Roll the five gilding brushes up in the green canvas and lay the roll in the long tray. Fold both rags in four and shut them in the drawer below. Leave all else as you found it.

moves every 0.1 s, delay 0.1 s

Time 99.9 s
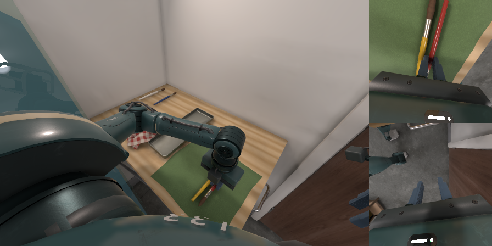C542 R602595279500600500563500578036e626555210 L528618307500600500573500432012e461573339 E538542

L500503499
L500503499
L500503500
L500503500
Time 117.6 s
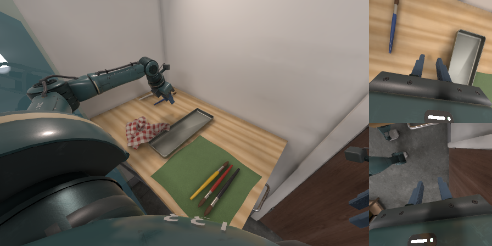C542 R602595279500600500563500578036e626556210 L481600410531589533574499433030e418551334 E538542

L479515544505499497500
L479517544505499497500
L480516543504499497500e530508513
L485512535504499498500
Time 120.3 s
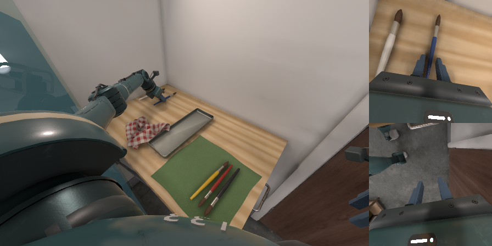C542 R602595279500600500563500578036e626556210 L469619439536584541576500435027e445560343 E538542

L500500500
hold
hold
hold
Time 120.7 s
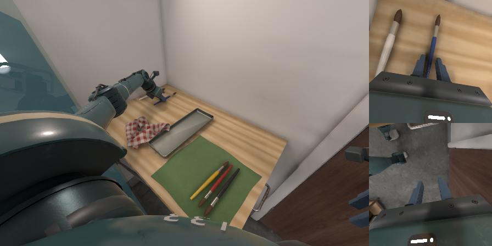C542 R602595279500600500563500578036e626556210 L469619439536584541576500435027e445560343 E538542

hold
hold
L500500500500500500497
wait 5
L500500500500500500497
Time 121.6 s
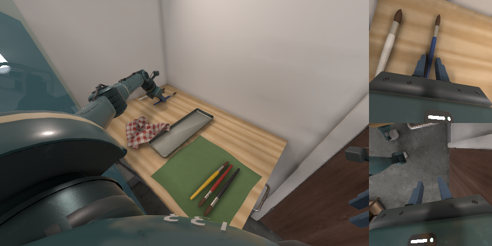C542 R602595279500600500563500578036e626556210 L469619439536584541576500435024e445560343 E538542

hold
L500500500500500500497
hold
L500500500500500500497
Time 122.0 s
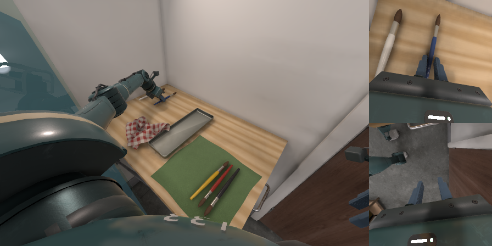C542 R602595279500600500563500578036e626556210 L469619439536584541576500435018e445560343 E538542

hold
L500500500500500500497
hold
L500500500500500500497
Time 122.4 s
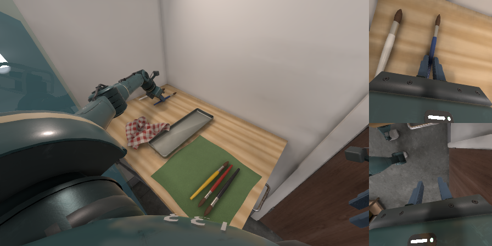C542 R602595279500600500563500578036e626556210 L469619439536584542576500435011e445560343 E538542

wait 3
L500490499
L501479497500500500497
L505472489
L511472479499501500500
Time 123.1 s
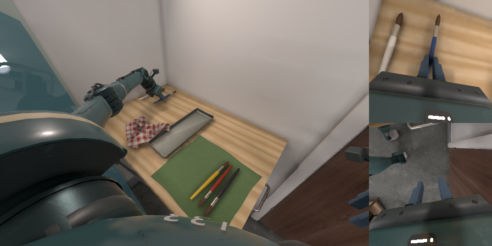C542 R602595279500600500563500578036e626556210 L469613438536584542576500435011e437558341 E538542

L518478469
L525484461500502500500
L528489457500502500500
L529490456499502500500
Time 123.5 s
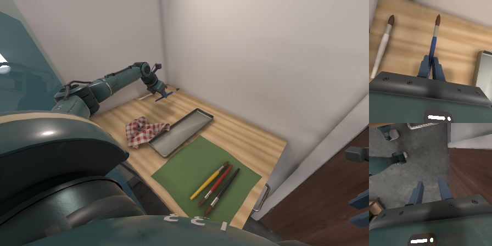C542 R602595279500600500563500578036e626556210 L476605427536584541575501434011e425556336 E538542

L528493456
L526497455
L525500453500501499500
L524500454
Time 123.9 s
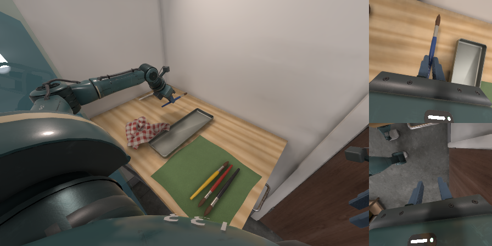C542 R602595279500600500563500578036e626556210 L488602406536584540574501433011e415552331 E538542

L524501454
L525501453e496495498
L524501454
L524500455
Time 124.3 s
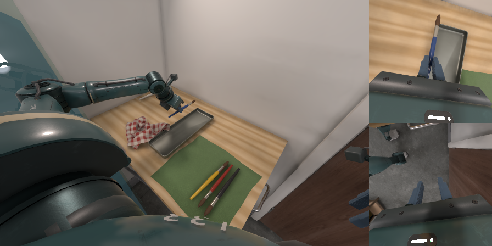C542 R602595279500600500563500578036e626556210 L499603387537584540573500432011e412550330 E538542

L525501454
L525501453
L523501454
L524501454
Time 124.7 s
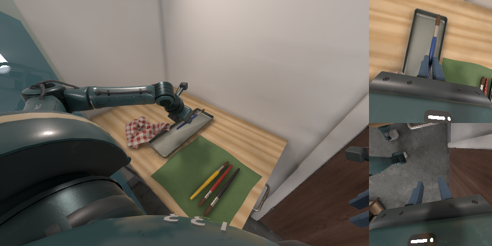C542 R602595279500600500563500578036e626556210 L509603367537584540573500432011e416553331 E538542

L524501454
L524501454
L522502453
L520503452
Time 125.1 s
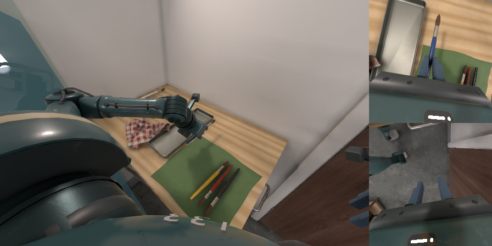C542 R602595279500600500563500578036e626556210 L519603348537584540573500432011e426562335 E538542

L516505452e533522505
L513507451e533523503
L511507450e536526500
L511508449e540529496
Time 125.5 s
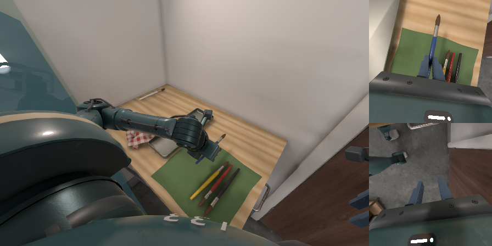C542 R602595279501600500563500578036e626556210 L525605330537584540574500432011e436569336 E538542

L511507450
L510508451
L507514465
L504519482
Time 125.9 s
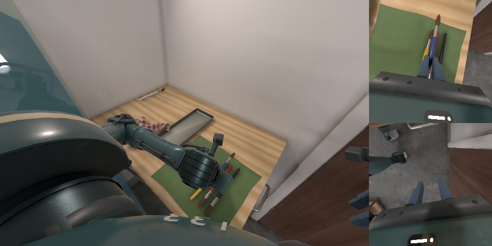C542 R602595279500600500563500578036e626556210 L530609307537584540573500432011e456584332 E538542

L501515494
hold
L500501500
hold
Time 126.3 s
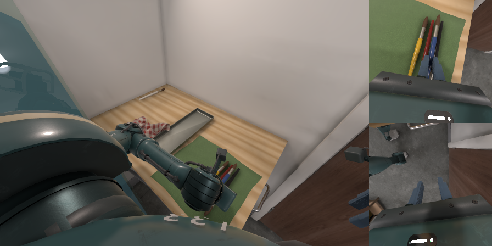C542 R602595279500600500563500578036e626556210 L530614304537584540574500432011e456586330 E538542

hold
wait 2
L500501500
L500502500
L500503500
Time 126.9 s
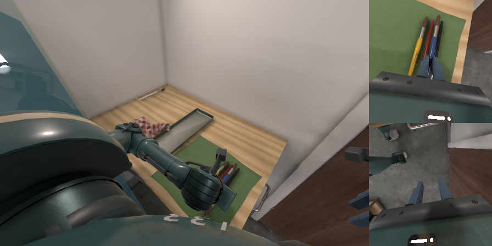C542 R602595279500600500563500578036e626556210 L530615304537584540573500432011e455586330 E538542

L500503500
L500503500500500501500
hold
hold
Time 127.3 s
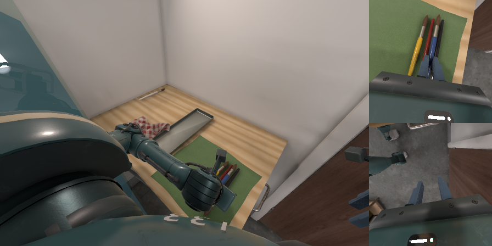C542 R602595279500600500563500578036e626556210 L530616304536584540573500432011e455587330 E538542

hold
L500500500500500500506
hold
hold
hold
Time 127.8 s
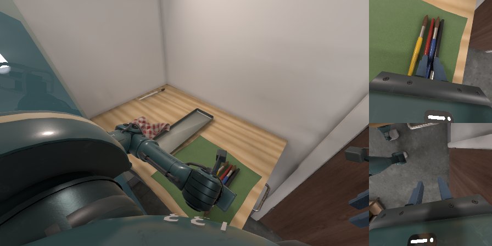C542 R602595279500600500563500578036e626556210 L531616304536584540573500432017e455587330 E538542

hold
hold
L500489501
L500479505501500499503
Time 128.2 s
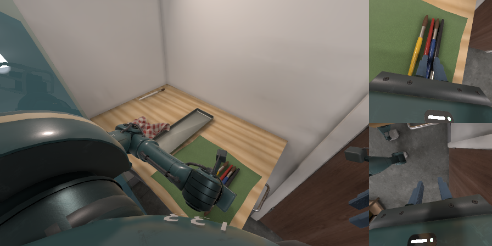C542 R602595279500600500563500578036e626556210 L530614304536584540573500432017e456586331 E538542

L498476519e492482513
L494480535500500500506e475473517
L491484546
L489487549500500500503
